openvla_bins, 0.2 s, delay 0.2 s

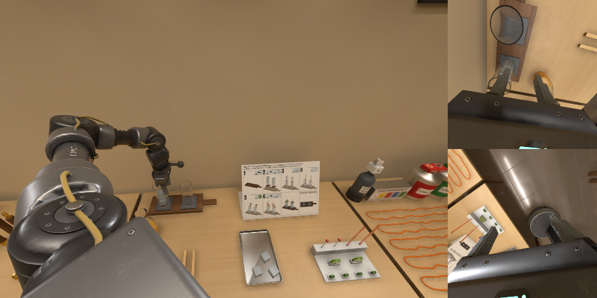R 596 384 277, 0 80 60, -20 59 -79, 110. L -277 189 831, -1 80 60, 7 60 -80, 50. Base. Head 41 37. Camera 856, 0 -80 -60

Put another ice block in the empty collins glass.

128 128 128 128 128 128 255 159 145 115 129 122 123 116 128 128 128 128 128
